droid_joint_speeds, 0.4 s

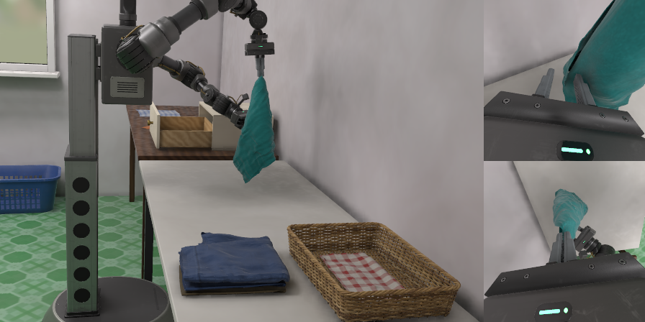R joints 129 -10 -122 69 -73 43 76, 571 -9 467, 9 -8 -99, -99 3 -10, 2. L joints 66 36 -100 107 6 -31 -107, 601 42 230, 66 -64 -38, -70 -72 0, 39. Torso joints 812. Base. Camera -23 -2166 666, 24 94 -24, 97 -23 6

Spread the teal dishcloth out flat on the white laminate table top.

[0.00, 0.00, 0.00, 0.00, 0.00, 0.00, 0.00, 0.98, 0.00, 0.00, 0.00, -0.01, 0.00, 0.00, 0.00, 0.65, 0.000, 0.000, 0.000, 0.000]
